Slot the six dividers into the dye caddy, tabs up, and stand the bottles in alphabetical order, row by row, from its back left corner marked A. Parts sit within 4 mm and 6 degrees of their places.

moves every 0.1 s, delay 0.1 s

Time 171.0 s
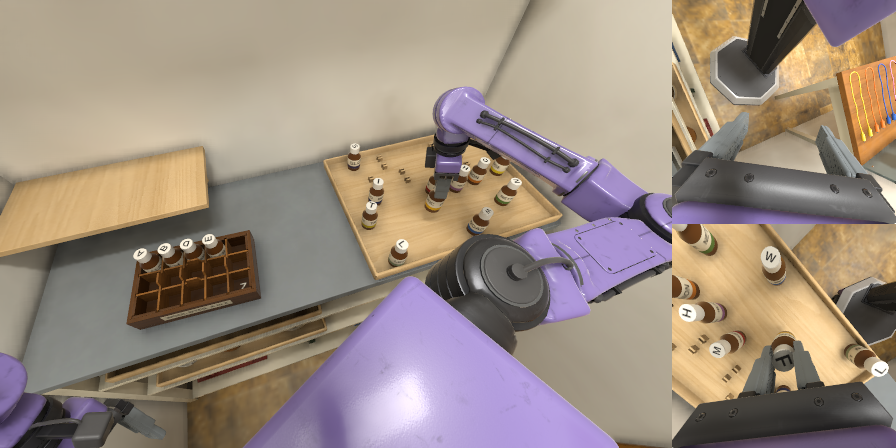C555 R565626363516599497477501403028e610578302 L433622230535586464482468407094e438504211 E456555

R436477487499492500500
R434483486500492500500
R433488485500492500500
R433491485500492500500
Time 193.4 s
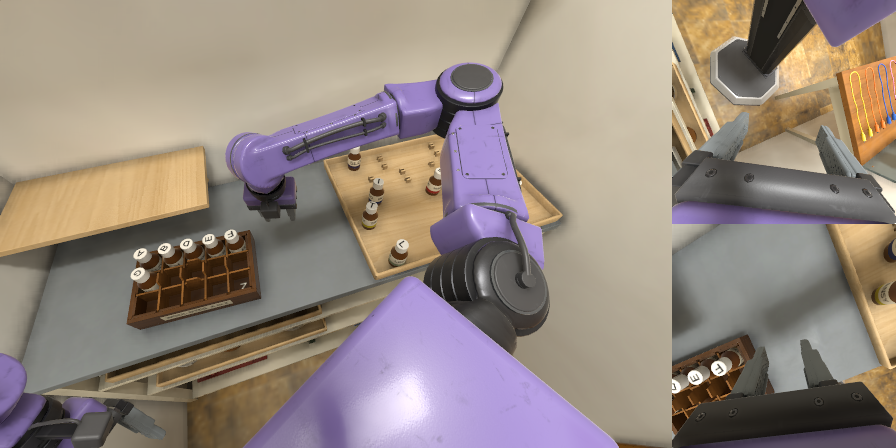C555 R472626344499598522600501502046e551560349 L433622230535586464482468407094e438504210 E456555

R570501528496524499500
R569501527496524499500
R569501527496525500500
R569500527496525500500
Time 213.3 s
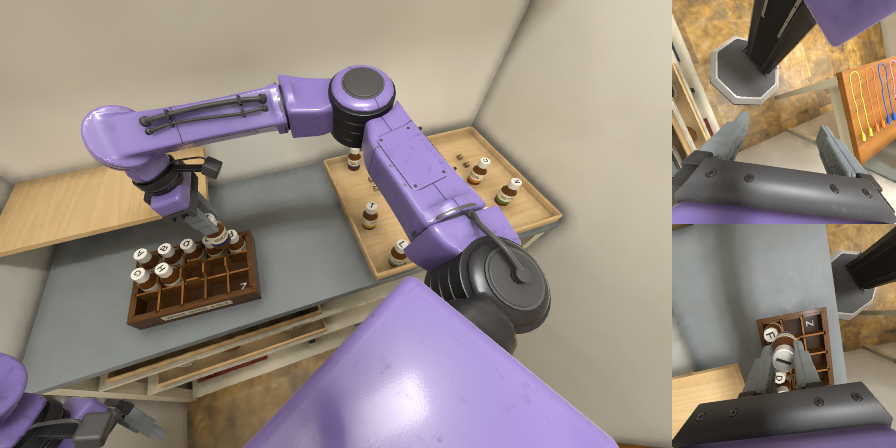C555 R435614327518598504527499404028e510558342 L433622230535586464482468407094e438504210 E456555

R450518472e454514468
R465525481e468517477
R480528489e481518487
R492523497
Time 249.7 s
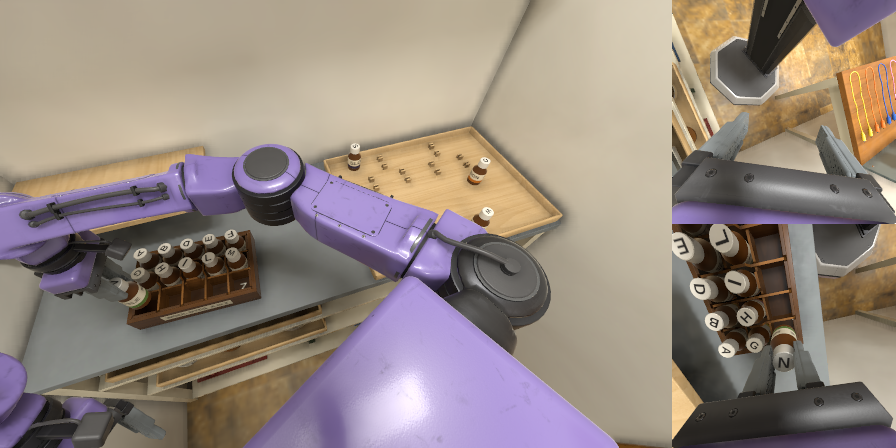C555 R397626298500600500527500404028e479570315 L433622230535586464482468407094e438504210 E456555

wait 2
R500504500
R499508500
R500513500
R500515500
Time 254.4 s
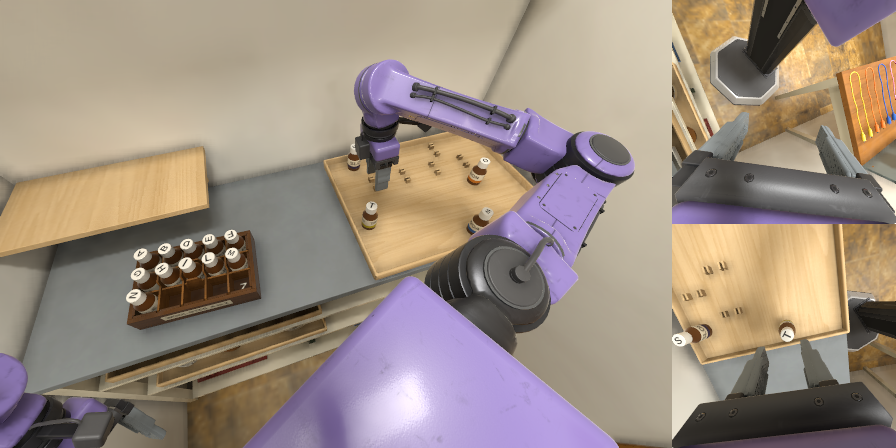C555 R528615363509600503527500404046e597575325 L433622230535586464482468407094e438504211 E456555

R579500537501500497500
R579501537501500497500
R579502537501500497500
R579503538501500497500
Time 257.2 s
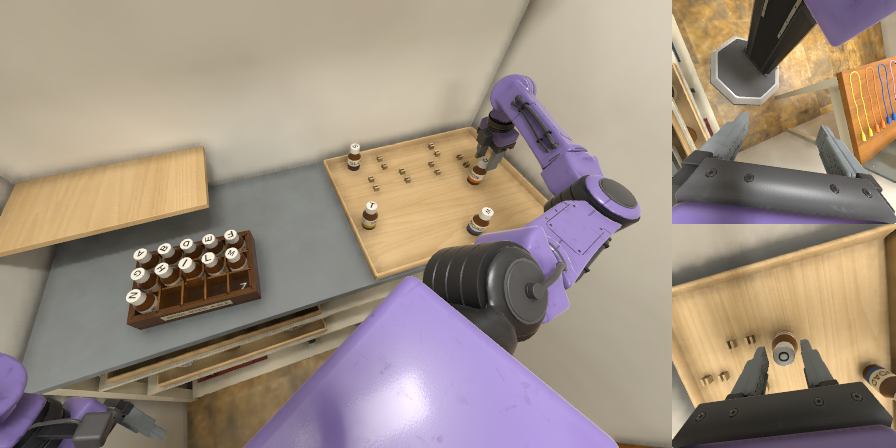C555 R612640403517598505527500404046e602586316 L433622230535586464482468407094e438504210 E456555

hold
R500502500500500500500
hold
R500500500500500500460
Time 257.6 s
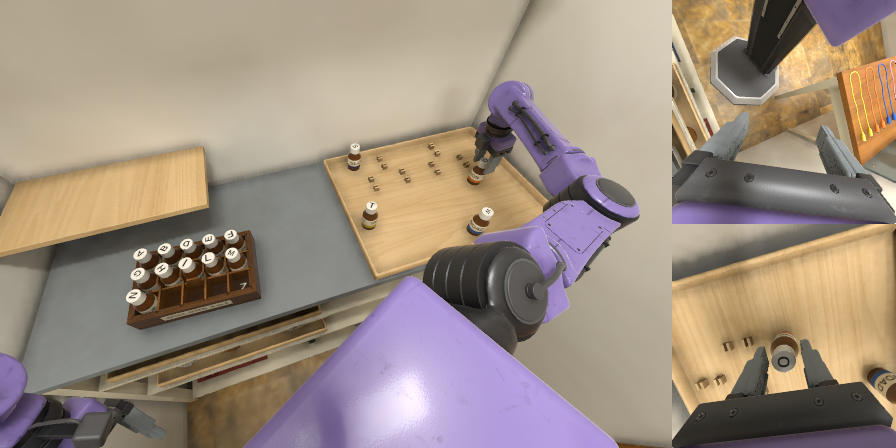C555 R613643403516599505527500404046e602586316 L433622230535586464482468407094e438504210 E456555

R500500500500500500460
R499500499500500500468
hold
hold
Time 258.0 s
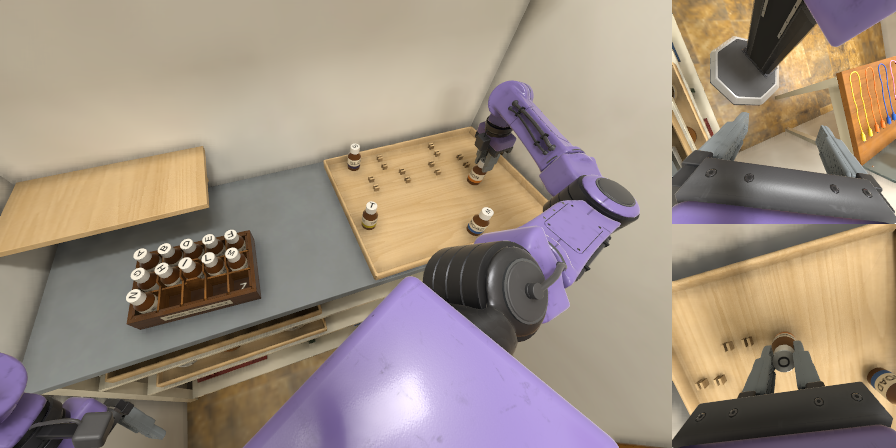C555 R612643403516599504527500404028e602586316 L433622230535586464482468407094e438504210 E456555

R500500500
hold
hold
R500485500
R497469499
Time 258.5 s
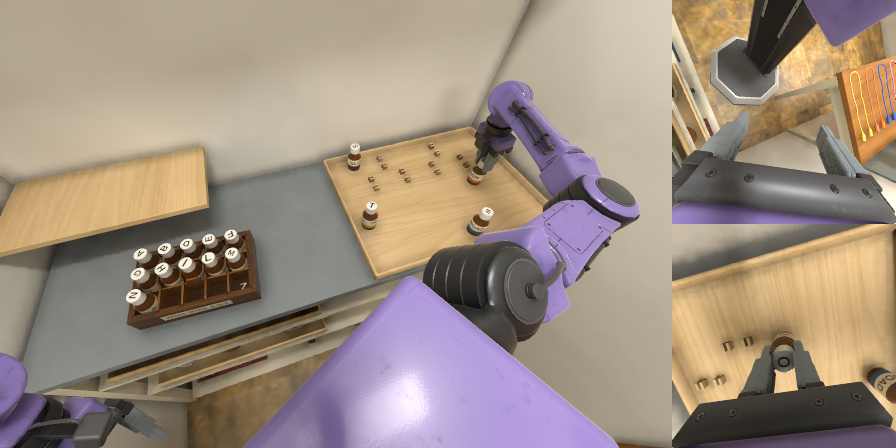C555 R612643403516599504527500404028e602586316 L433622230535586464482468407094e438504210 E456555

R487452494
R474444487
R457448478
R444457472
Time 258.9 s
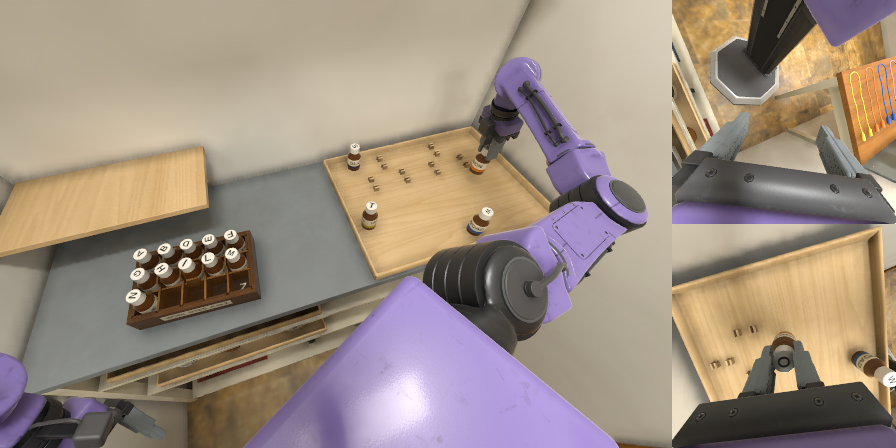C555 R607627400516599505527501404028e603585315 L433622230535586464482468407094e438504210 E456555

R436469468
R431478466
R429485464
R428490463e500491502
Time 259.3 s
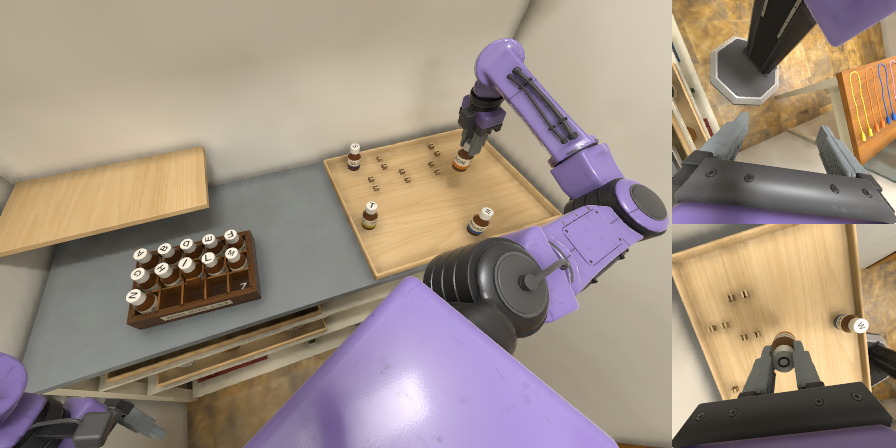C555 R585616390517598506527501404028e606583311 L433622230535586464482468407094e438504211 E456555

R427493463
R427495463
R426498463
R426499463
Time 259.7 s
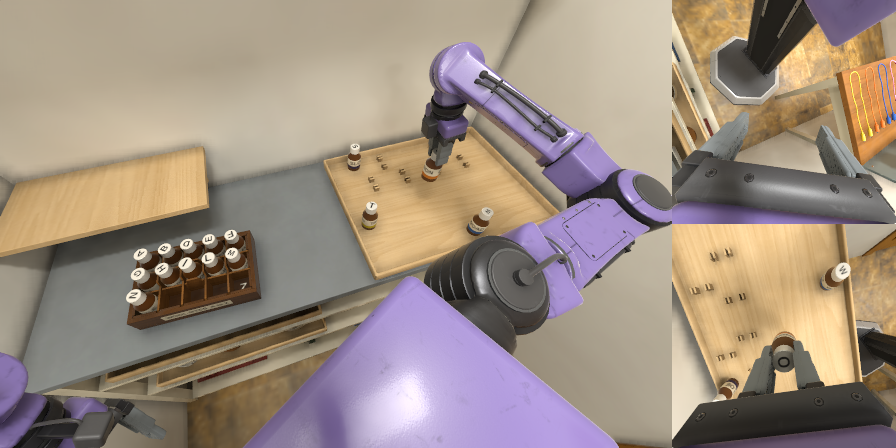C555 R561614377517598505527501404028e606579312 L433622230535586464482468407094e438504211 E456555

R426500463
R426500463
R426501463
R426501463
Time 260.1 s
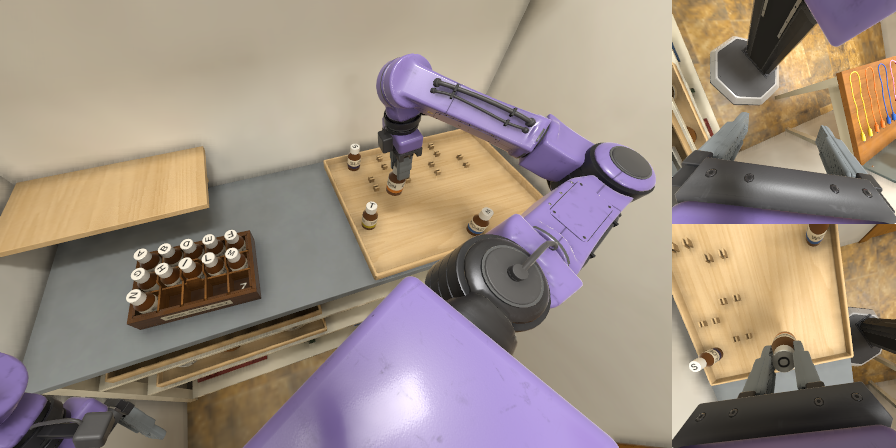C555 R539614367517598505527500404028e600575321 L433622230535586464482468407094e438504211 E456555

R427500463
R427500462
R427500462
R426500463
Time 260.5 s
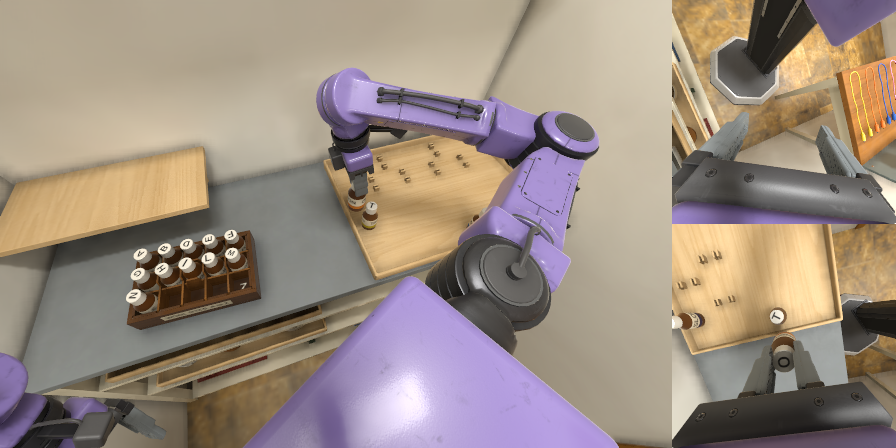C555 R514614354517598505527500404028e586571336 L433622230535586464482468407094e438504211 E456555

R426500463e429491533
R426500463
R426500463
R427500463e419490511
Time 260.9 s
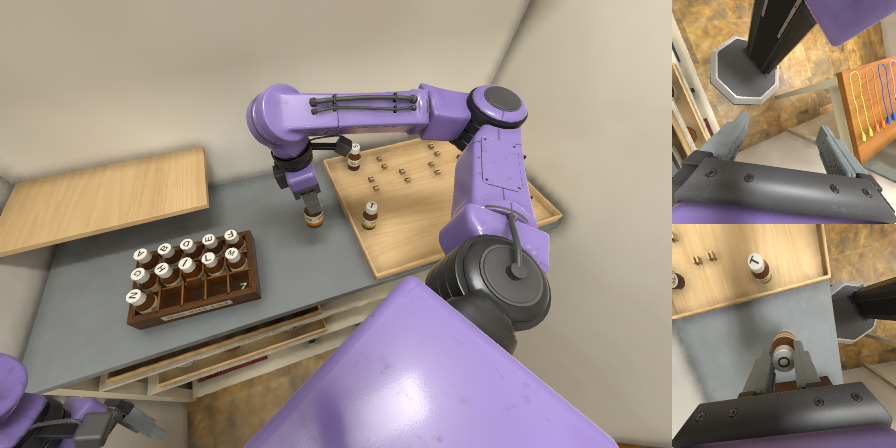C555 R486614340517598505527500404028e563567348 L433622230535586464482468407094e438504210 E456555

R427500462e421492504
R427500462e420493496
R426500463e422495489
R426500463e421497481
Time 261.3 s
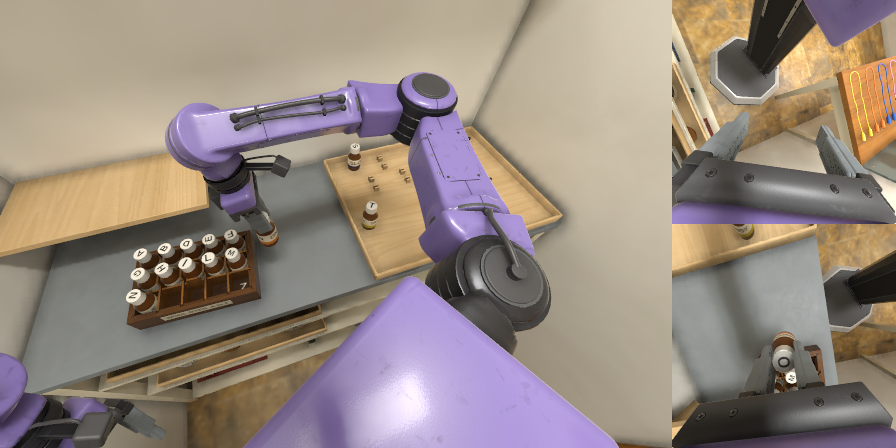C555 R461614328517598504527500404028e535564350 L433622230535586464482468407094e438504210 E456555

R426500463e424498474
R427500462e426501467
R427500463e429503460
R428502463e433504453
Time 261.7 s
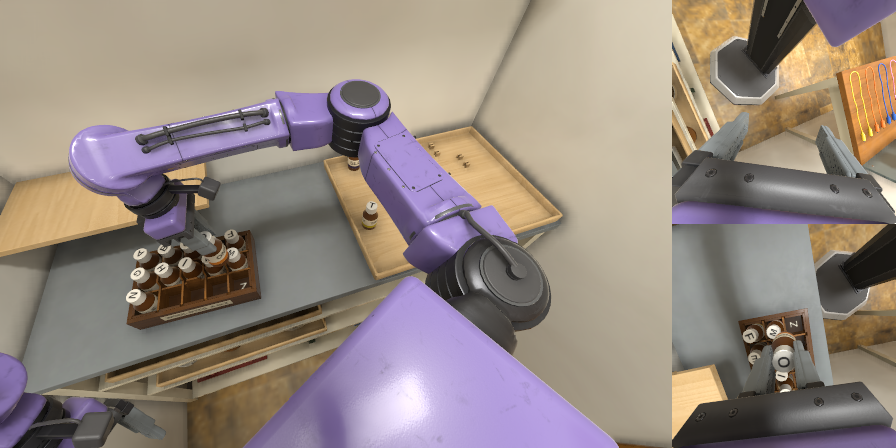C555 R436614316517598504527499404028e509563342 L433622230535586464482468407094e438504210 E456555

R432509465e439509449
R439517469e447515448
R457525477
R475528487
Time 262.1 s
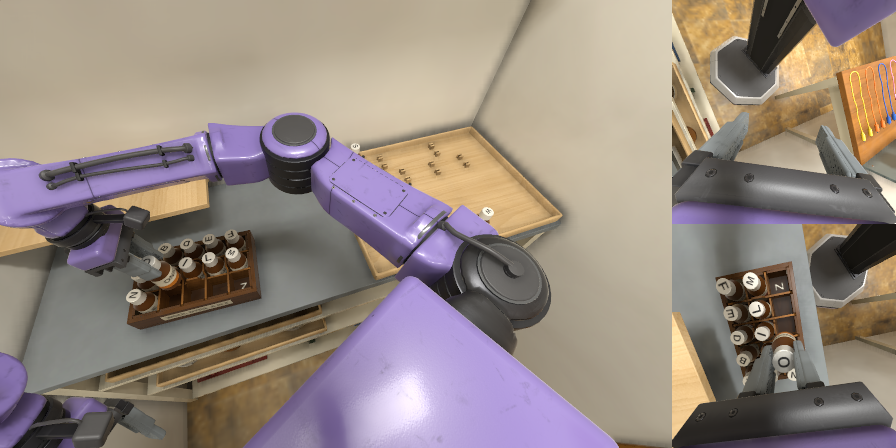C555 R413617304518598504527499404028e487565326 L433622230535587464482468407094e438504211 E456555

R490524495
R497517499
hold
hold
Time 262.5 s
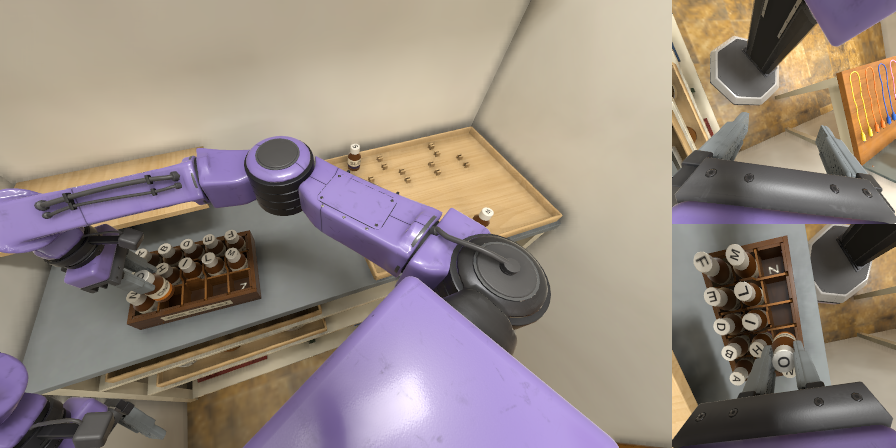C555 R409625302516599504527500404028e482570319 L433622230535586464482468407094e438504210 E456555

hold
hold
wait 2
R500500500
hold
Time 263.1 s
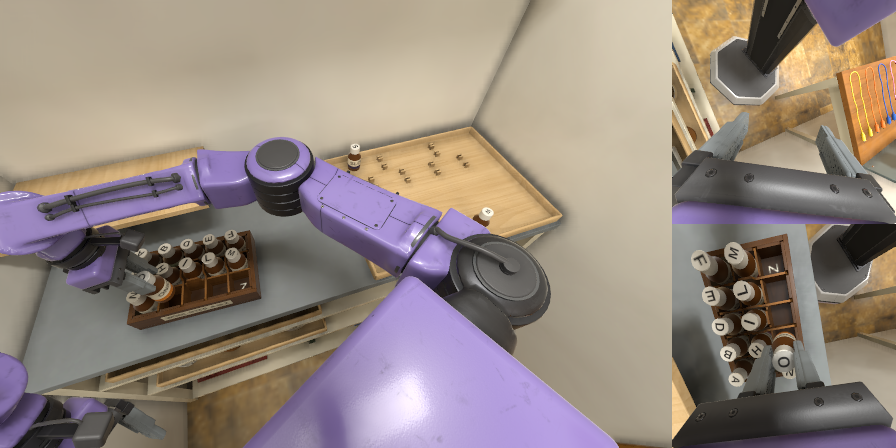C555 R409626302516599504527500404028e482571319 L433622230535586464482468407094e438504211 E456555

hold
R500504500
R500508500
R500513500
R500516500
R500520500e499514499
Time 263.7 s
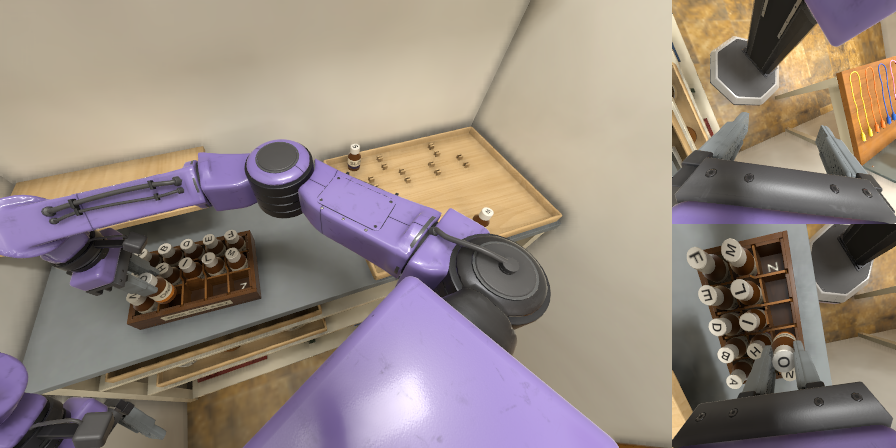C555 R409628302516599504527500404028e482572319 L433622230535586464482468407094e438504211 E456555

R500523500
R500525500
R501524500501500500500
R500519499
